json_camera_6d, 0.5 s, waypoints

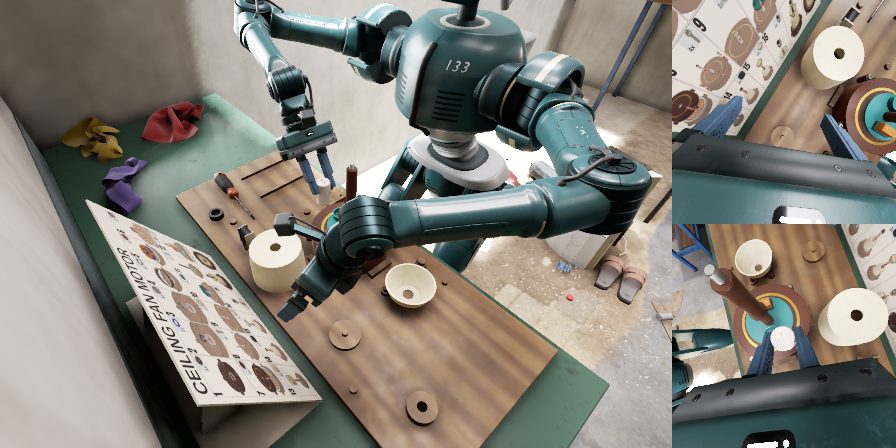R -28 -80 773, 33 91 24, -83 40 -39, 29. L -48 102 606, -40 46 79, 49 -62 61, 110. Base. Camera 1485, -1 -71 -71
{"right": {"position": [-0.028, -0.080, 0.773], "rotation": [0.457, 0.072, -0.886, -0.827, 0.402, -0.394], "gripper": 0.029}, "left": {"position": [-0.048, 0.102, 0.606], "rotation": [-0.772, -0.635, -0.019, 0.492, -0.617, 0.614], "gripper": 0.110}, "base": [0.000, 0.000, 0.000]}

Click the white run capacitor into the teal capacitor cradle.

{"right": {"position": [0.008, -0.070, 0.783], "rotation": [0.512, 0.041, -0.858, -0.774, 0.455, -0.440], "gripper": 0.020}, "left": {"position": [-0.048, 0.102, 0.606], "rotation": [-0.772, -0.635, -0.020, 0.492, -0.617, 0.614], "gripper": 0.110}, "base": [0.000, 0.001, 0.000]}
